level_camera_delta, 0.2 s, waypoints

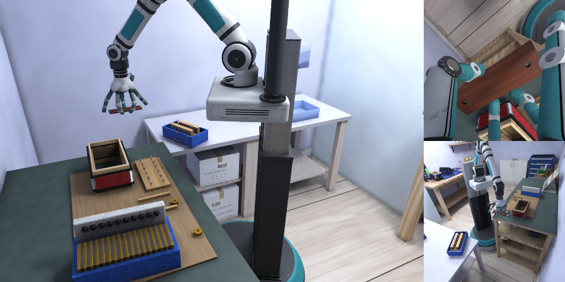R -392 500 1348, 0 100 -1, 40 -1 -92, 47, tips 0 -34 146, 100 -32 140, 18 24 146, -18 24 146, -89 -29 145. Base. Camera 1510, 0 44 90, 100 1 0

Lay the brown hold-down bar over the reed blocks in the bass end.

R505519567501517500485t500517493i501500500m499486495r501487496l500500500 B500500500
